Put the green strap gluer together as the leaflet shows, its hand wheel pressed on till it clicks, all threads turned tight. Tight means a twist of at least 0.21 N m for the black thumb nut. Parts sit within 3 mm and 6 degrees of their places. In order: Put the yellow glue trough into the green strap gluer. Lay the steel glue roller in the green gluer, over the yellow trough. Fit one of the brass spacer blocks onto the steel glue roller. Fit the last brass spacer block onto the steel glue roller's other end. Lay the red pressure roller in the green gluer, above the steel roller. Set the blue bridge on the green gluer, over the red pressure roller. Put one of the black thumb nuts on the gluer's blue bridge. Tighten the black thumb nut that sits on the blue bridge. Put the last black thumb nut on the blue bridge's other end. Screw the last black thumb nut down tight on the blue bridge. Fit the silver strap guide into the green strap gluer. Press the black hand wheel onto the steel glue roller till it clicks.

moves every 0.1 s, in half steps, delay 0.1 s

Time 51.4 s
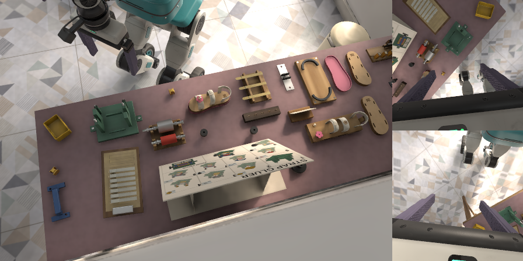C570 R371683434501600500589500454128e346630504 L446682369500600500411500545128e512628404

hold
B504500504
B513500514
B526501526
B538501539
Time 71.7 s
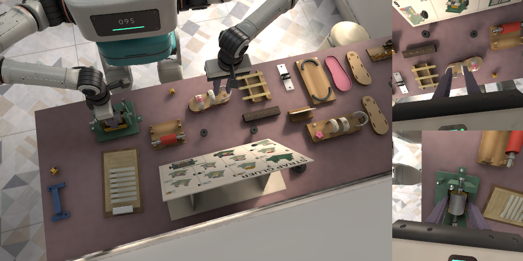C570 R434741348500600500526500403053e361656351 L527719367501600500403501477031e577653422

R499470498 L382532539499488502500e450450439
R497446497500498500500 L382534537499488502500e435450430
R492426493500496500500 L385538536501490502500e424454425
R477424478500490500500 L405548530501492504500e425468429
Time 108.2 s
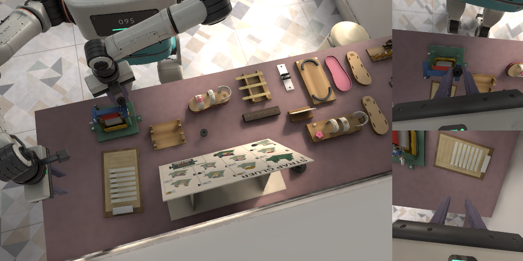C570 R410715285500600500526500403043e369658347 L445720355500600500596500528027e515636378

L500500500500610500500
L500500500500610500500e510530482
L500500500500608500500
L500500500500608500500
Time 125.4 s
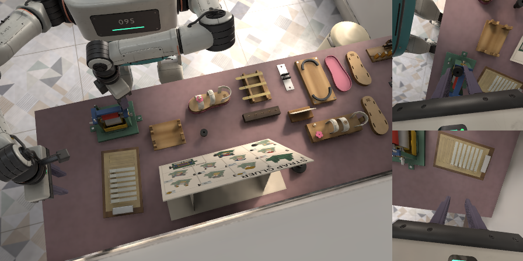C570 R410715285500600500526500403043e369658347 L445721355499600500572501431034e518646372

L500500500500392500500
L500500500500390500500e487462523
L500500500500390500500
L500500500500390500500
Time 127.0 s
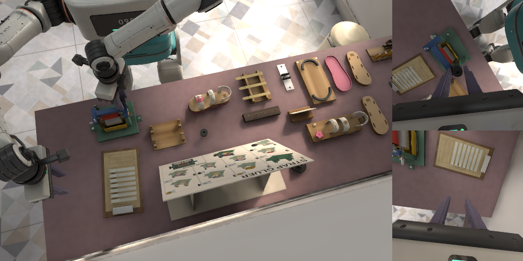C570 R410715285500600500526500403043e369658347 L445721355500600500522501598034e509628385

L500500500500604500500
L500500500500606500500
L500500500500608500500
L500500500500608500500
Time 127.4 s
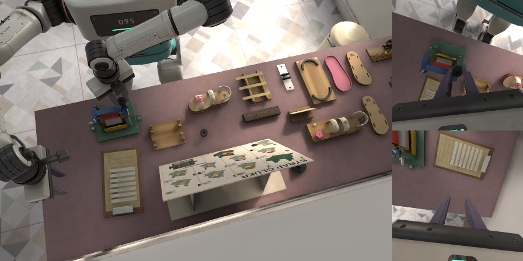C570 R410715285500600500526500403043e369658347 L445721355500600500588500548026e515637377

L500500500500608500500e512528481
L500500500500608500500
L500500500501608498500
L502500501501608498500
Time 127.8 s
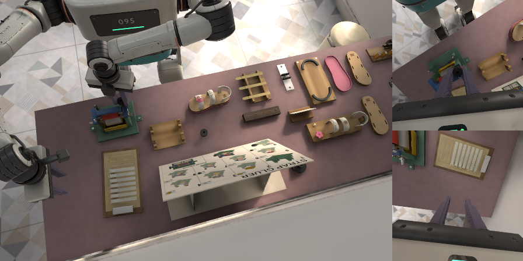C570 R410715285500600500526500403043e369658347 L445721355499600500595501468026e517644373

L502500501500608500500
L502500501500608500500
L502500501501606498500
L500500500501606498500e499522489
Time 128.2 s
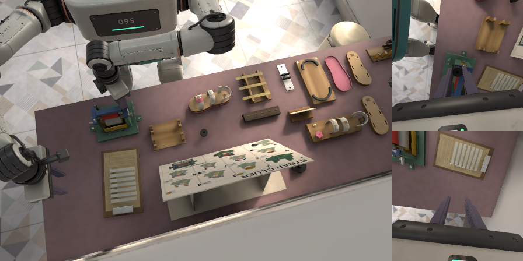C570 R410715285500600500526500403043e369658347 L445721355499600500550500413026e519649370

L502500501501608498500
L502500501500608500500
L502500501500608500500
L500500500501606498500
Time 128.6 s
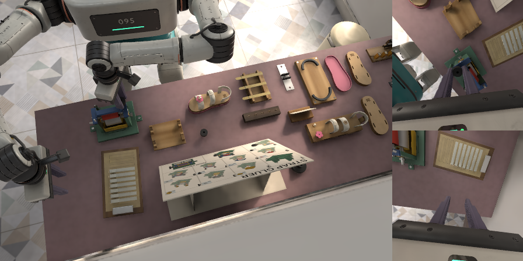C570 R410715285500600500526500403043e369658347 L445721355500600500461500408026e519657367

L500500500500594500500
L500500500500584500500
L500500500500580500500
L500500500500576500500e499508498
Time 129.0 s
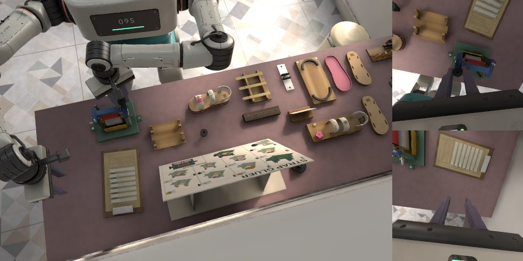C570 R410715285500600500526500403043e369658347 L445721355500600500415500447026e519660366

L500500500500558500500
L500500500500482500500
hold
hold
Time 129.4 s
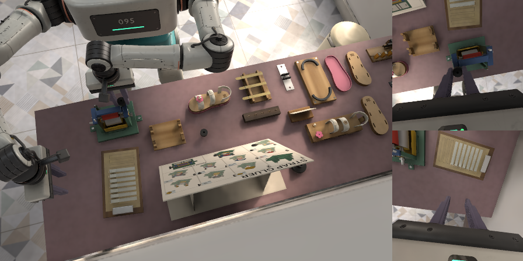C570 R410715285500600500526500403043e369658347 L445721355500600500404500472026e519661365

hold
hold
L500500500500518500500
L500500500500540500500
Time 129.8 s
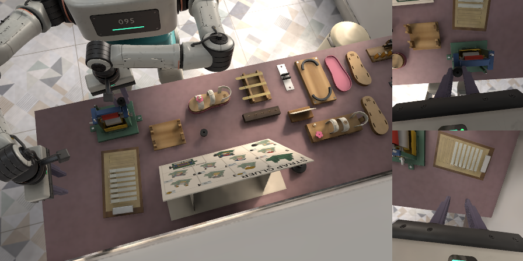C570 R410715285500600500526500403043e369658347 L445721355500600500404500471026e519661365

L499500502500550500500
L499500502500548500500
L499500502500532500500
hold
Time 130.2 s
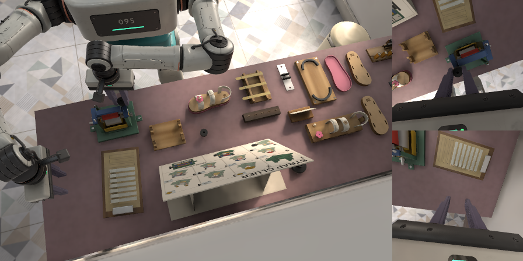C570 R410715285500600500526500403043e369658347 L445721355500600500400500500025e519663365

hold
L500498500500504500513
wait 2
L500496500
L500494500
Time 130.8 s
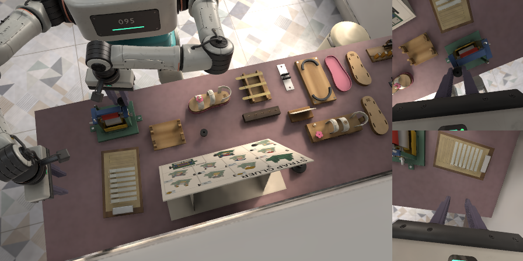C570 R410715285500600500526500403043e369658347 L445721355500600500400500502025e519663365

L500494500
L500484500
L502472501
L510460503500496500500
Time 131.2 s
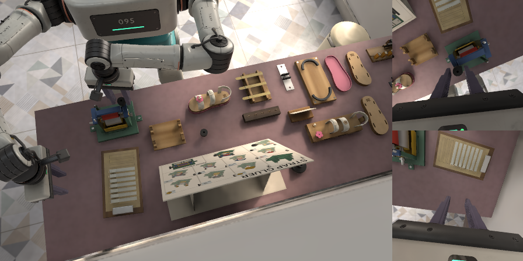C570 R410715285500600500526500403043e369658347 L445719355500600500400500503038e519662365

R502500501 L523456507500492500500
R513502506 L554468516500482500500
R529504515501502498500 L584486525501472498500
R553506526500504494500 L607502532502464501500
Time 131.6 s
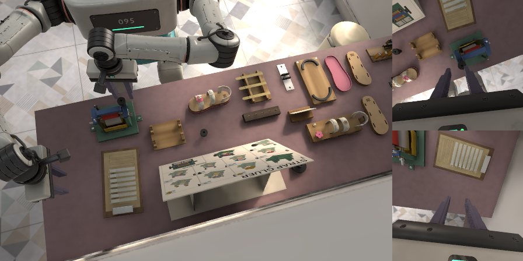C570 R411715285500600500526500403043e370658347 L451711357500600500400500496038e524658367

R571508536500506492500 L619512536502458501500
R591512544501506490500 L623518537501458498500
R607514553502506488500 L623518537501458498500e612516572
R614514558500508487500 L623518537502458499500e608518585
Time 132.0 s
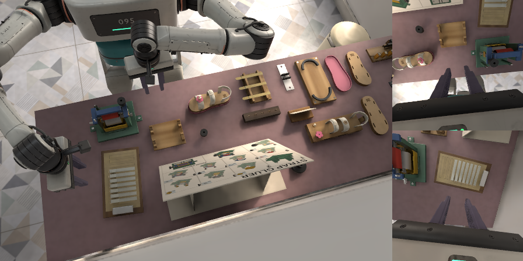C570 R429718294507600500521499402043e372659347 L479713365499600499407499463038e555662382

R614514558500508487500 L624516538502458499500
R614514558502508488500 L624516538502458499500
R614514558502508486500e546498493 L623516535502458499500
R614516558502508486500e550500494 L623518537501458498500
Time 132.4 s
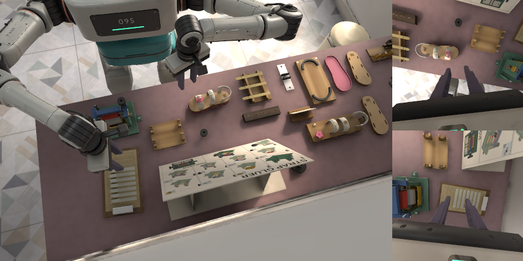C570 R451720305514599500515497401043e378659345 L503716373499600500421499438038e572667399

R613516555502508486500e556500496 L624518538501458498500
R614514558502508486500e559504497 L625518536501458498500
R612512557502508488500e563506500 L625516536502458499500
R613514555502506488500e570510502 L624516538502458499500
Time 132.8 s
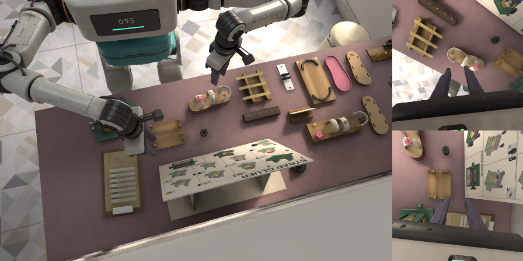C570 R480724320525597500508498400043e394659345 L534721382499600500448499414038e585678436

R615514556502506486500e571510507 L624516538501458498500
R612518557504508487500e570512511 L625516536501458496500
R605524553502508488500e571516513 L625516536501458496500
R586538541501506490500e557522511 L625518536501458498500
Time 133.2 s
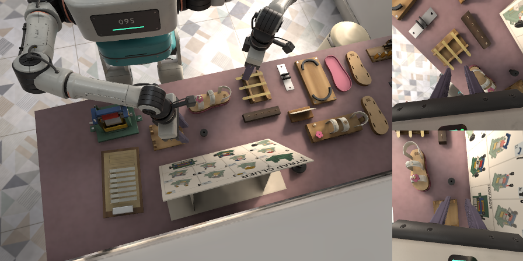C570 R502727331532595500503499400043e407661346 L557723389499600500474500403038e584683454

R560546529502504492500e538526507 L625518536501458498500
R531542514502502494500 L623520535501458498500
R511532505 L617526533501460498500
R502516501 L598538528501468496500
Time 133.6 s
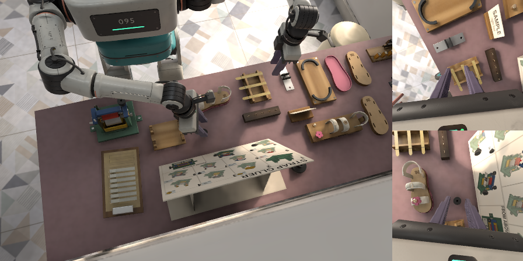C570 R516737338537593500500501400043e417667348 L587728398498600500510500401038e579686469

L573548520501478496500
L541544510501488498500
L516534503
L504518499499498498500
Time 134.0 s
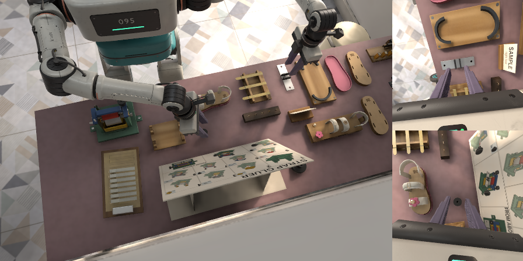C570 R516738338538593500500500400043e417667348 L600736402499600500524501403038e578685471

hold
L500500500
hold
R500502500
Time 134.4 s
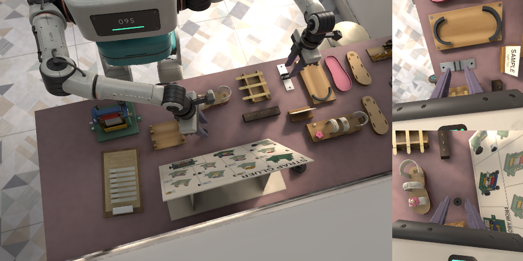C570 R516738338538593500500500400043e417667348 L600739402500600500525500403038e578685472

R498516499
R499532498
R499538498
R498536499
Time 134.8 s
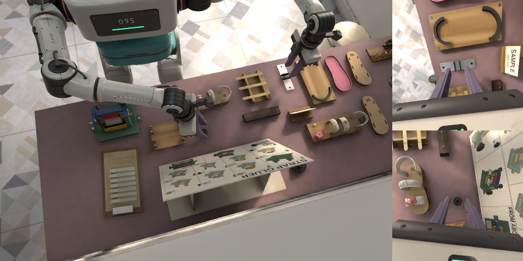C570 R516744337537593500500500400043e417670347 L600739401500600500525500403038e578685472

R500522500
hold
hold
hold
R500500500498500499478
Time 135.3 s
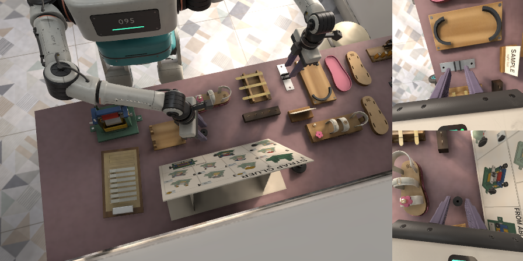C570 R516747337538593500500500400043e417671347 L600739401500600500525500403038e578685472

hold
R498500499500500500500
hold
hold
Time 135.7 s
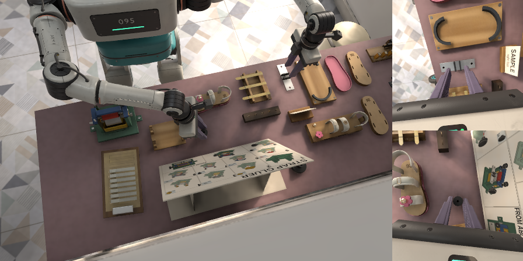C570 R516747337538593500500500400027e417671347 L600739401500600500525500403038e578685472

hold
R500492500
R500480500500500500492
R498458499499498502500
R494432500499494502500
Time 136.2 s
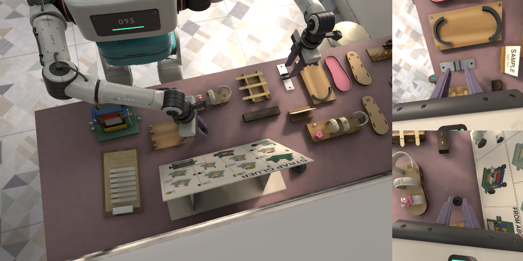C570 R516744337538593500500500400027e417670347 L600739401500600500525500403038e578685472

R477418501494482505500
R449418501491464510500
R429432501487446515500
R413456503486432519500
